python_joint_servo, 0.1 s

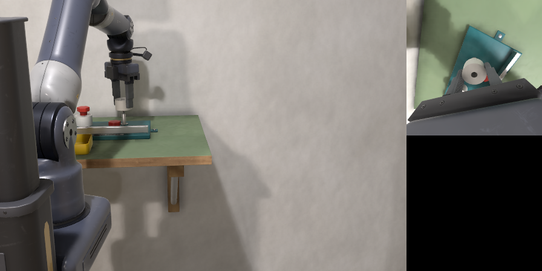R joints 4 47 58 0 75 -144, 623 -39 83, 1 0 -100, -64 -76 0, 49. Torso joints 451. Camera -867 -366 406, 96 5 -27, 6 -100 0
arm.servo_j([0.069, 0.813, 1.005, -0.004, 1.317, -2.508])
arm.gripper.move(0.049)
torso.move(0.451)

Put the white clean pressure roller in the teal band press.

arm.servo_j([0.069, 0.815, 1.006, -0.004, 1.314, -2.509])
arm.gripper.move(0.039)
